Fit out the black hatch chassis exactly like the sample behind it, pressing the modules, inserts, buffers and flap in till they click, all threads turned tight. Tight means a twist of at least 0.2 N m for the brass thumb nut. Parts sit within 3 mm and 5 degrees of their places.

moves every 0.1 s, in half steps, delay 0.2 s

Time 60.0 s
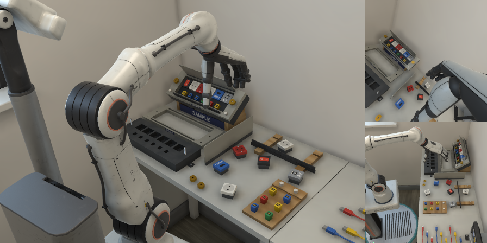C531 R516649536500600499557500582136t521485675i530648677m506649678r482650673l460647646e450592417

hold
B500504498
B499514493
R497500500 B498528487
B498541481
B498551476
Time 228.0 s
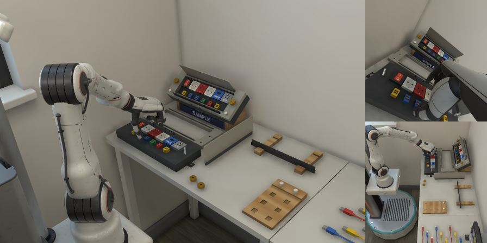C531 R449712591511599509574486566069t525501676i521622678m509562606r486557594l470555584e417602470

R511496509495498506500i500505500
R512496511493498508500
R515498513493500508500
R515500516492500509500
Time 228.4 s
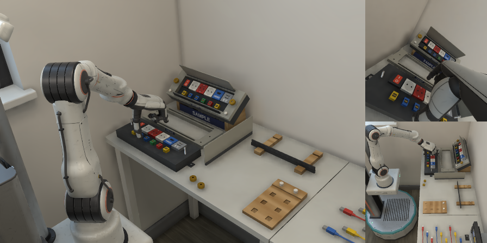C531 R451712592507600505574492567079t522498676i521635678m509562606r486557594l470555584e418602473

R517498517491498511500
R518496519489498512500
R520496520488498514500
R520500523487498515500
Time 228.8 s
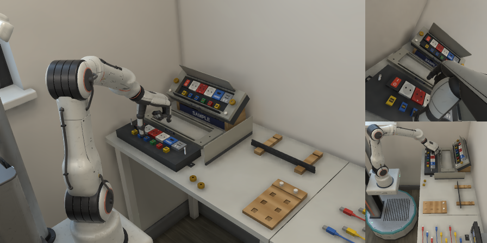C531 R454712596499600498574502567079t522498676i521635678m509562606r486557594l470555584e420603480

R523500525486498517500
R523500523487498515500
R518500519491498513500
R515500516492498512500
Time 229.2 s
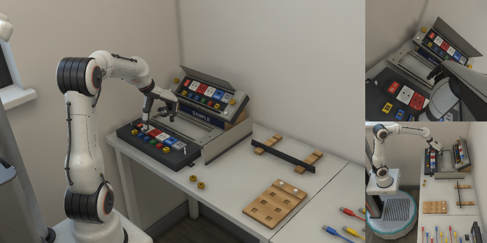C531 R458712602486598485571521567079t522498676i521635678m509562606r486557594l470555584e424606491

R514500515492498509500
R514502512493498508500
R512502511495498506500
R511502509495498506500
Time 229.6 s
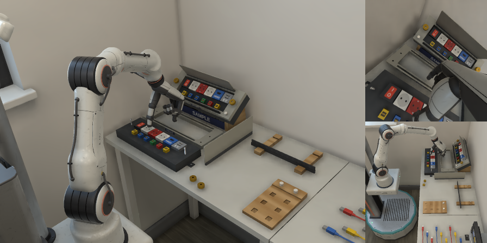C531 R461712605478595478568531567079t522498676i521635678m509562606r486557594l470555584e428610498

R508504507496500505500
R505506504497500503500
R503508500
R500520497
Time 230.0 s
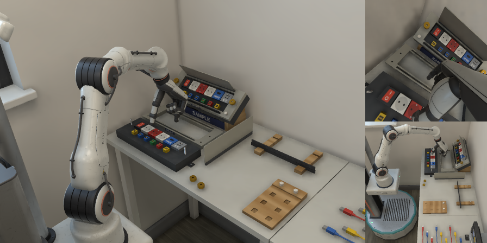C531 R462713607475594475567535566079t522498676i521635678m509562606r486557594l470555584e430612503

R495532493
R494530492
R494520489
R492508488
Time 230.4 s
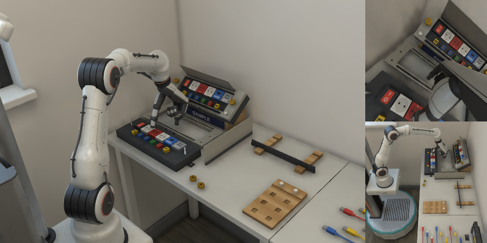C531 R461720606475593474566536566079t522498676i521635678m509562606r486557594l470555584e430613504

R489500485
R488498487
R489498488
hold
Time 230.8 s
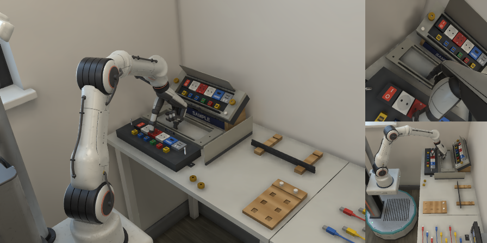C531 R460721604475594475566535566080t522498676i521636678m509562606r486557594l470555584e429612502

Ri500498500
Ri500498500
Ri500498500
hold
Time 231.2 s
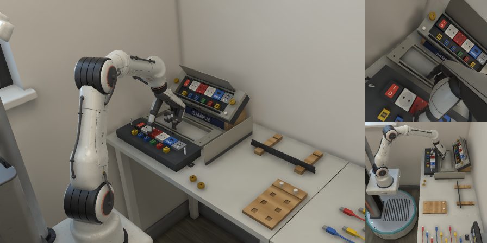C531 R459721604475594475566535566080t521498676i521636678m509562606r486557594l470555584e429612502

hold
R498496496
R497496495
hold
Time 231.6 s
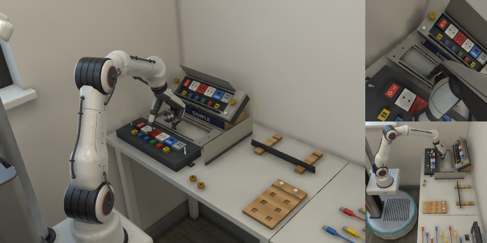C531 R458721603475593475566535566080t521498676i521635678m509562606r486557594l470555584e429612501

hold
Ri500498501
hold
R503496500t500496500i500502500
R507494504i500503500
R509486505i500504500
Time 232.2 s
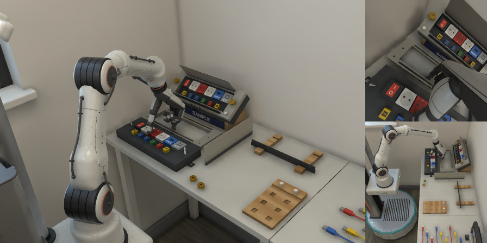C531 R458721603475594475566535566081t521497676i521635678m509562606r486557594l470555584e429611501

R507470504
R509460505503500497500
R512462511508500494500
R523474520519500482500
